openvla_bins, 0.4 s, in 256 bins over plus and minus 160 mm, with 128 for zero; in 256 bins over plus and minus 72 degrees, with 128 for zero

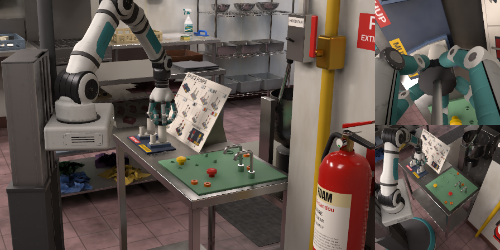R -108 -18 2308, -1 96 28, 67 21 -71, 41, tips 0 -29 146, 24 -16 145, 19 21 146, -10 26 146, -29 0 145. Base. Camera 756, 0 -96 -28

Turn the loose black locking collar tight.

128 127 128 128 129 128 72 128 121 130 134 121 130 138 131 131 128 137 131 119 131 130 128 128 128
